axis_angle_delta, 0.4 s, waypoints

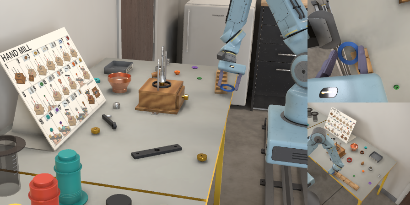R 366 -174 804, 13 48 -87, 99 -2 13, 54. Base. Camera 230 1432 1312, 23 -91 -35, -97 -25 2

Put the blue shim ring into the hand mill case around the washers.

position: 4.9 3.6 8.8; rotation: 0.10 0.07 -0.99 26.9; gripper: 4.5
base: 0.0 0.0 0.0
